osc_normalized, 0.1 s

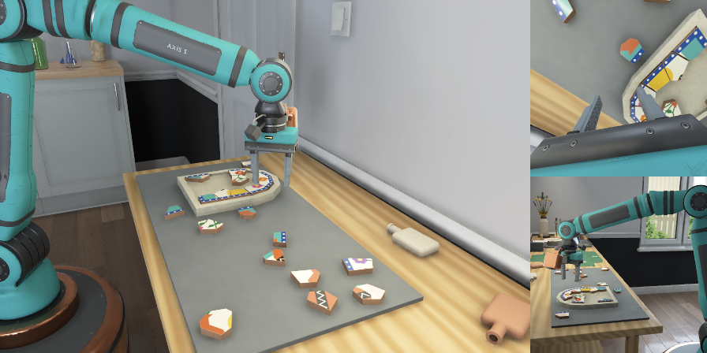R 481 -522 855, 1 1 -100, -46 89 0, 62. Camera -158 -1074 1204, 69 62 -38, 67 -75 0

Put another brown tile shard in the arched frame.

[-0.051, -0.160, 0.001, -0.009, -0.009, 0.017, -0.13]
